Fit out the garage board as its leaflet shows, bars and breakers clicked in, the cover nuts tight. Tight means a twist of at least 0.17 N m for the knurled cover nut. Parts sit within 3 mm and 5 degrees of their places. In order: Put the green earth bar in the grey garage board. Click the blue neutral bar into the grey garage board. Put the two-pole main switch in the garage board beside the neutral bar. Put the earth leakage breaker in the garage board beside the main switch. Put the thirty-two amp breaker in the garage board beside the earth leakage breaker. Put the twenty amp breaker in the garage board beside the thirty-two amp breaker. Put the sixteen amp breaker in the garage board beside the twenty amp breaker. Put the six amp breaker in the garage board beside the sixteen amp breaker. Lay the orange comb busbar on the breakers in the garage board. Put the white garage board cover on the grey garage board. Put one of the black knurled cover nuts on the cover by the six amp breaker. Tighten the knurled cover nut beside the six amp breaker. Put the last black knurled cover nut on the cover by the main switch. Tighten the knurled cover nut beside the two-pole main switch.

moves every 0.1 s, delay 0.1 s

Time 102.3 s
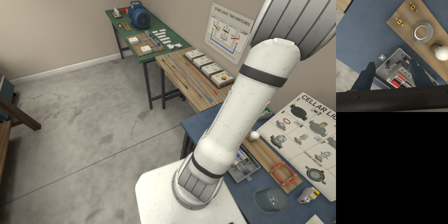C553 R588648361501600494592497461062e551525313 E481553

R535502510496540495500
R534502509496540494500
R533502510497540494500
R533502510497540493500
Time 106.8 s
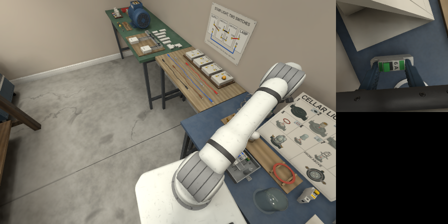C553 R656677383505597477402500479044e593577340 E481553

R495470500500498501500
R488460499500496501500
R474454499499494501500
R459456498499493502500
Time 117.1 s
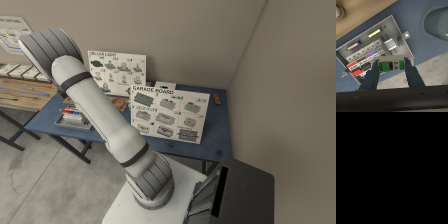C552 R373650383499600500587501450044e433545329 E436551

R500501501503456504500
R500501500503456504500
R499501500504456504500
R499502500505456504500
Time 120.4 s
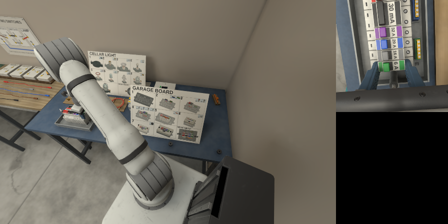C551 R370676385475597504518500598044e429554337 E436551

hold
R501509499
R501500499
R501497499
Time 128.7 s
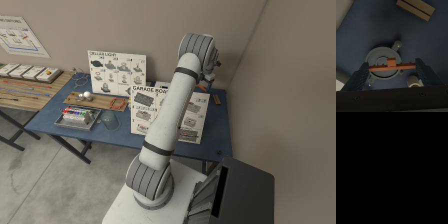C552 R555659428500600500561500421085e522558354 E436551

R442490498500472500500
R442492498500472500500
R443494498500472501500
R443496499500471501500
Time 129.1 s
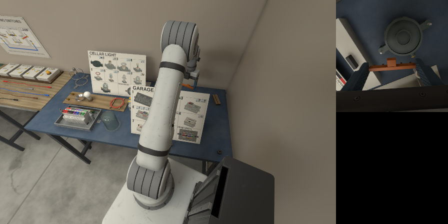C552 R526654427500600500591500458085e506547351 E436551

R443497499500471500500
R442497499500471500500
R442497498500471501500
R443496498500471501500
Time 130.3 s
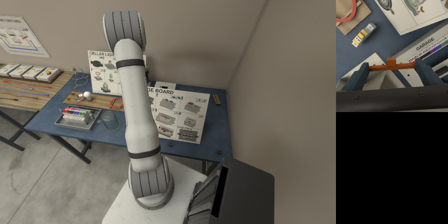C552 R455651422500600500562500578085e473541347 E436551

R446500486500469500500
R447501483500469501500
R448501481500469501500
R449502479500470500500
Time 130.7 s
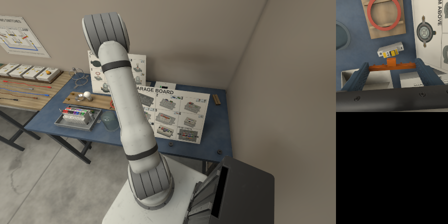C552 R429652414500600500513500599085e459542343 E436551

R449503477500470500500
R450503475500470500500
R450503473500470500500
R451504470500471501500
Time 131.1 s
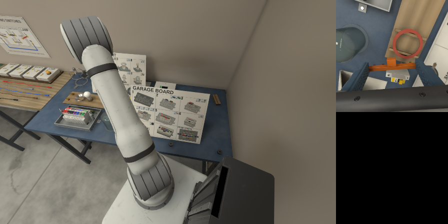C552 R409653405501600500473500596085e451543340 E436551

R452506468500472501500
R453506467500472500500
R453507467500472500500
R453508468500471500500
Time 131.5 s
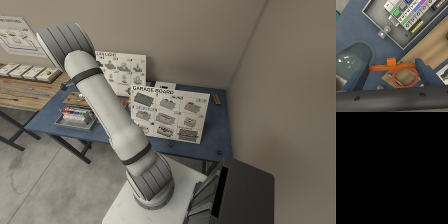C552 R388655390501600501435500576085e440544334 E436551

R454510469500470500500
R455515474500470501500
R458520480499470501500
R468525488500475500500
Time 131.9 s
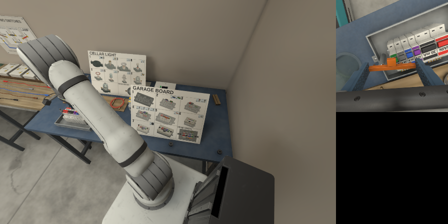C552 R368661378500600501408500539085e429549330 E436551

R479528495500483500500
R489523499500491501500
R496516500
R500508500
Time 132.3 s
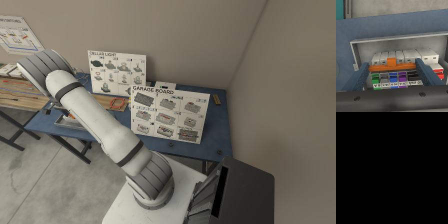C552 R360672376500600500402500517085e420560331 E436551

R501502500500500500500
hold
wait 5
R500500502
hold
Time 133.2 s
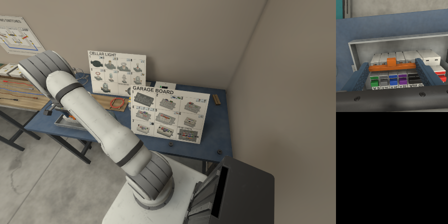C552 R360673376500600500402500517085e420560331 E436551

hold
R500501500
R500503500
R500506500
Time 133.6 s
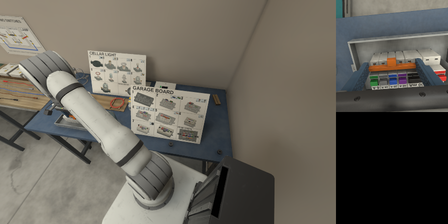C552 R360673377500600500402500517085e419560331 E436551

R501507500
R501506500
R500504500
R500502499
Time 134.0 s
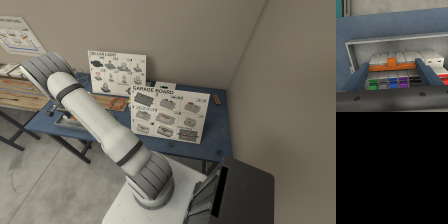C552 R360676377500600500402500517085e419562332 E436551

hold
hold
R500501500499500500510
hold
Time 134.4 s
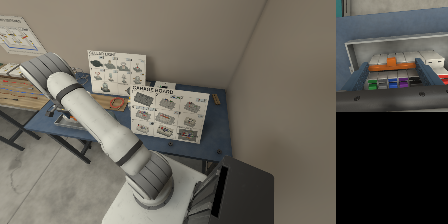C552 R360676377500600500402500517085e418562332 E436551

hold
hold
hold
hold
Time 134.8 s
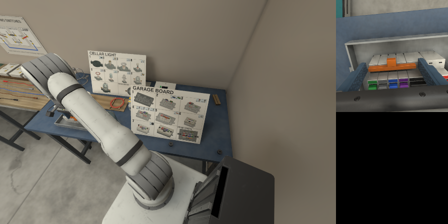C552 R360677377500600500402500517095e418562332 E436551

R500493500
R501484501500501500500
R506473505501504500500
R514467512500507500500
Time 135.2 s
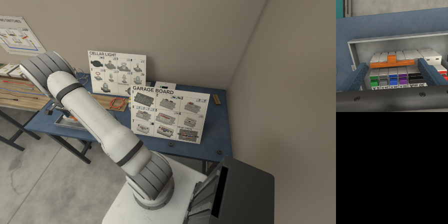C552 R360672377500600500402500519095e419561332 E436551

R528472525500514500500
R540483535500521500460
R545490538500526500460
R546493537500528500460
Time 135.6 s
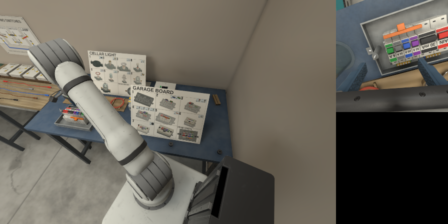C552 R376661391500600500412500547092e431552336 E436551

R546496534500530499460
R546497533500532499460
R546497530500533500460
R546497528500534500467
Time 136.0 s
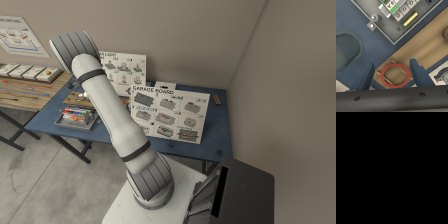C552 R394660404500600500439500579060e439551341 E436551

R545498526500535500500
R545499525500535500500
R546500523500535500500
R547500522500536499500
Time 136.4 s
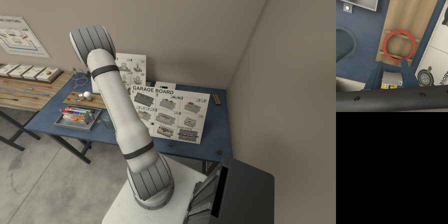C552 R414659415499600500488500599032e449550347 E436551

R547500521500536499500
R547500519500536500500
R547500517500536500500
R548500516500536500500
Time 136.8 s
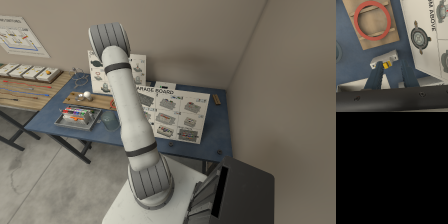C552 R434660424499600500542501591032e459550351 E436551

R549500516500535499500
R551501515500535499500
R552502513500534500500
R553502511500533500500
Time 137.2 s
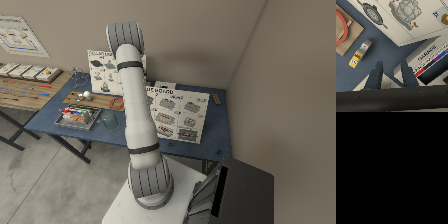C552 R459660431500600500586500551032e473550356 E436551

R555502510500532500500
R556503509500531500500
R558505507500528499500
R557507506500525499500
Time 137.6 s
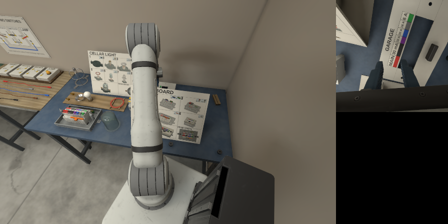C552 R480661435499600500599501512032e482551358 E436551

R550509504500521500500
R541511502500515500500
R525512501500509499500
R511511501500504499500
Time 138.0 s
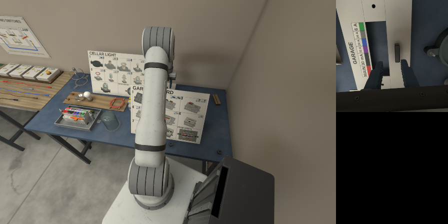C552 R501666436499600500599500484032e493555360 E436551

hold
R500501500
hold
hold
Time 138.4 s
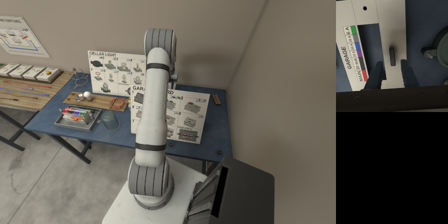C552 R502668436500600500598500482032e494556361 E436551

hold
R500500500
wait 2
R501506500
R501512500
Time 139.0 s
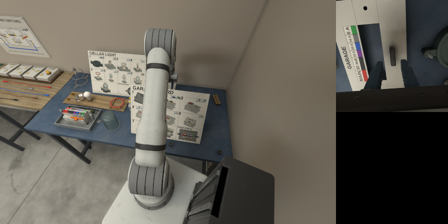C552 R502668437500600500598500482032e494556361 E436551

R501520501
R501524501
R501522500
R500516499500500500468
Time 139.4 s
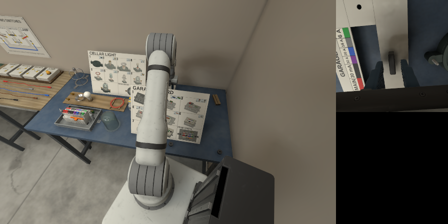C552 R503678437500600499598500482032e495562365 E436551

R500508500
hold
hold
hold
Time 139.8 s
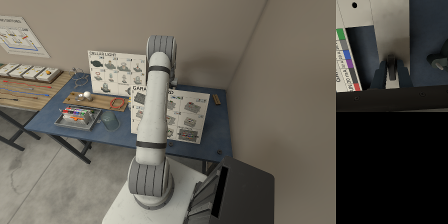C552 R503680437500600500598500482012e495563366 E436551

hold
hold
hold
R500493500
R500484500
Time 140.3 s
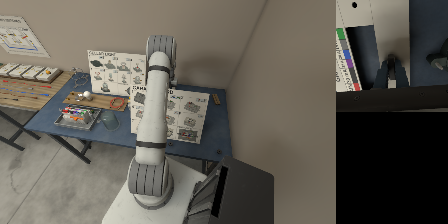C552 R503680437500600499598500482011e495563366 E436551

R498470499501501500500
R497457498501502501500
R495446495500504501500
R493441494499506500500
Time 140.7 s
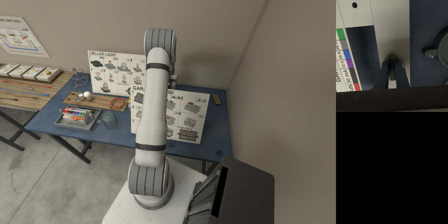C552 R501662436500600500598500479011e494553358 E436551

R489438493500507500500
R487438493500509500500
R485439492500510501500
R483439493500510501500
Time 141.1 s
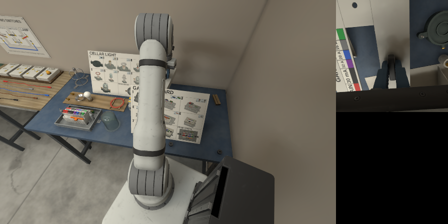C552 R497639433500600500595500468011e491543350 E436551

R480440494500511500500
R475443494500512500500
R467449492500514501500
R460457489500515501500
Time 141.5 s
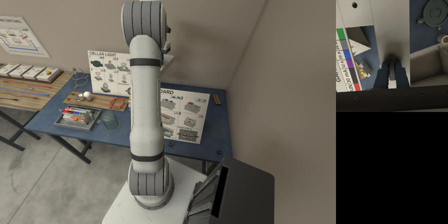C552 R487613430500600500587500451011e487535340 E436551

R452473485499515500500
R445489481499515500500
R442504479500515501500
R443512477500514501500
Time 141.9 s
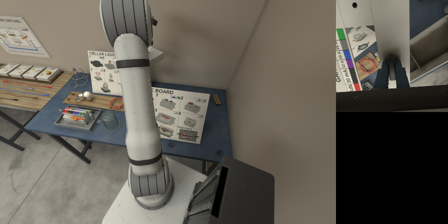C552 R465604422501600500574499432011e480530333 E436551

R445517477500513501500
R445520478500512501500
R446521477500513501500
R446520476500513501500
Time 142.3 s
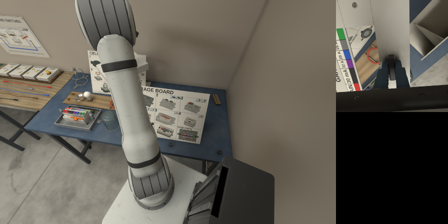C552 R441612413500600500559499419011e471529329 E436551

R446519476500514501500
R446519477500514500500
R446520477500514500500
R446520477500515501500
